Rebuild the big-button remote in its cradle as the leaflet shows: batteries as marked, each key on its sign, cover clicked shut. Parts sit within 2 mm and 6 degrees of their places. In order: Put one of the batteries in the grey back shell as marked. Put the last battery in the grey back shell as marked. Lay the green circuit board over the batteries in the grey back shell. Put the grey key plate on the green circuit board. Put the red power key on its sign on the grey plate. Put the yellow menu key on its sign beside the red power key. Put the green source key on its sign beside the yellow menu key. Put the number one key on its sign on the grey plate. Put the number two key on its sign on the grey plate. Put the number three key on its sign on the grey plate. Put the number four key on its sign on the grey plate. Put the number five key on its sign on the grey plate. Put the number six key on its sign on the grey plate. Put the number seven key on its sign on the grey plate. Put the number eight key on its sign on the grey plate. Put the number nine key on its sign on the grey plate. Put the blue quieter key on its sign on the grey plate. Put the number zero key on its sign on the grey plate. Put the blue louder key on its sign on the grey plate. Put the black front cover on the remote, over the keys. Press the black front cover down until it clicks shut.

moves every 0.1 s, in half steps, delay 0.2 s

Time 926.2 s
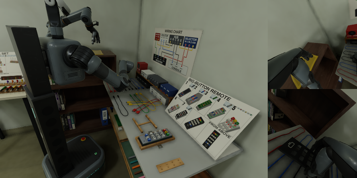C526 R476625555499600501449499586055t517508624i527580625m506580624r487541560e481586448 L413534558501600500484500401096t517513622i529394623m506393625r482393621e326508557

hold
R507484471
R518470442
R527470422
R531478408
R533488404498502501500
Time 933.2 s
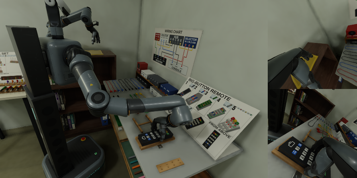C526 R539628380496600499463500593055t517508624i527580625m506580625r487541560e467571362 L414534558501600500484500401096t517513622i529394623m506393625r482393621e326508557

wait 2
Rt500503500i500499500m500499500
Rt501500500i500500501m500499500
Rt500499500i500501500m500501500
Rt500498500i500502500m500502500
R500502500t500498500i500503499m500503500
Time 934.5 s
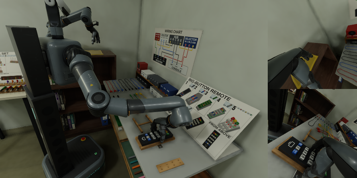C526 R539629380496600499463500593063t517505624i527584625m506584624r487541560e467571362 L414534558501600500484500401096t517513622i529394623m506393625r482393621e326508557

R491494495t500504500
Rt500504500i500496500m500495500
Rt500499500i500500499m500495500
Rm500495500
Rt500503500i500499500m500499500
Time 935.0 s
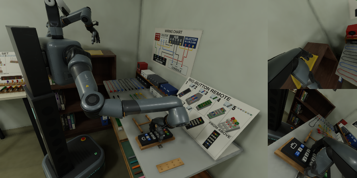C526 R537628379501600502463499593057t517508624i527581625m506581625r487540566e463572360 L413534558501600500484500401096t517513622i529394623m506393625r482393621e326508557

Rt500507499i500497500r500500497
Rt500507500m500500499
Rt500506500i500497500m500497499r500500497
Rm500496499r500500497
Rr500500497
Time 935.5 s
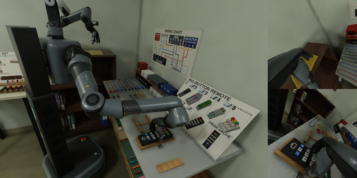C526 R537628379500600501463499593056t517509623i527581625m506581625r487540564e463572360 L413534558501600500484500401096t517513622i529394623m506393625r482393621e326508557

hold
hold
Rt501515499i499493499m500493499r500501499
R500504500t502527496i499486498m500487497
R500508500t503538491i499481497m500482495r500501498
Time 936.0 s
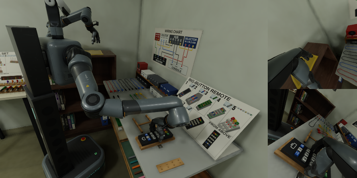C526 R537628379500600501463499593055t517509624i527580625m506580624r487541561e463572360 L414534558501600500484500401096t517513622i529394623m506393625r482393621e326508557

R500514500r500501498
R500518500t503539491i498480497m500481495r500501498
R500522500r500501498
R500526500r500501498
R499528498
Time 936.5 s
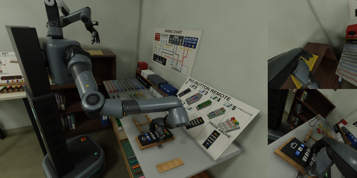C526 R537629379501600501463499593052t516510623i526579624m506579624r487542558e463572360 L413534558501600500484500401096t517513622i529394623m506393625r482393621e326508557

hold
R502524499
R502516499
R500508500
R500500500e495492494
R500494500
R500494500
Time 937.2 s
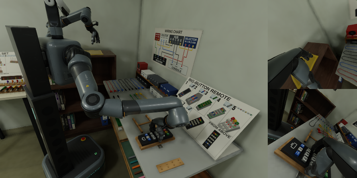C526 R537629379501600501463499593052t516510624i526579625m506579624r486543557e463572360 L413534558501600500484500401096t517513622i529394623m506393625r482393621e326508557

hold
hold
R502498499 L500500500
hold
R500498500
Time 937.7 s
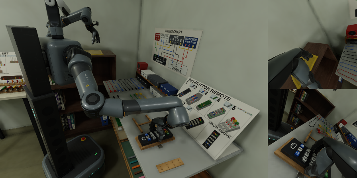C526 R537628379500600501463499593052t516510624i526579625m506579624r486543557e463571359 L413534558501600500484500401096t517513622i529394623m506393625r482393621e326508557

hold
Rt503536492i499482496m500483495
R500502500t502528496i499486498m500486497
Rt502518498i499491499m500491498
R500502500t500506500i500497500m500497500
Rt500500499i500501500m500501500
Rt500499500i500501500m500501500
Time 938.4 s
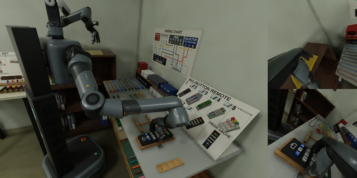C526 R537628379500600502463499593053t516510624i527579625m506579624r486543557e463571359 L414534558501600500484500401096t517513622i529394623m506393625r482393621e326508557

R500500500t500499500i500502500m500502500
Rt500498500i500502500m500502500
Rt500496500i501505500m500505500r500499502
Rt500494500i501508500m500508500r500499505
Rt500496500r500497507
Rr500498506
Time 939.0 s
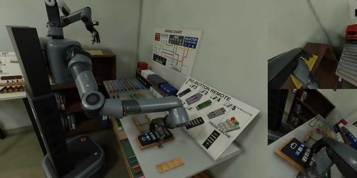C526 R537628379500600501463499593065t516504623i527586625m506586625r487542559e463571360 L414534558501600500484500401096t517513622i529394623m506393625r482393621e326508557

R500498500t501500500r500499505
R500492500t501501500
R500482500t500499500i500502500m500502500r500500502
R497458500t500499500
R496436498t500498500i500502500m500503500
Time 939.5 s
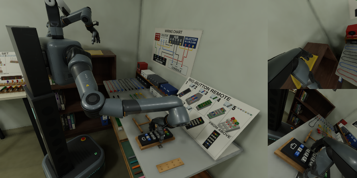C526 R537626379500600501463499593071t517503623i528590625m506590625r487540566e463571359 L414534558501600500484500401096t517513622i529394623m506393625r482393621e326508557

R488426494t500498500i500503500m500503500e487458474
R481426492t500498500e481450469
R480438491t500497500i500503500m500502500e481454474
R482458494t500498500e484462480
R490478498i500501500e491476489 L500500500
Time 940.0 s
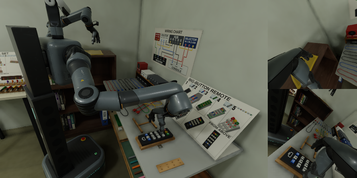C526 R533608377501600501463499593078t517500623i528594625m506594625r487540566e459561353 L413534558501600500484500401096t517513622i529394623m506393625r482393621e326508557

hold
hold
hold
hold
hold
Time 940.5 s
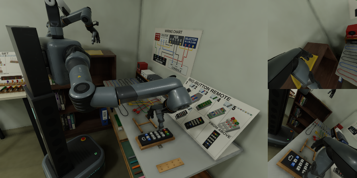C526 R532605377501600501463499593080t517498623i528595625m506595625r487540566e458558351 L414534558501600500484500401096t517513622i529394623m506393625r482393621e326508557

hold
hold
hold
hold
hold
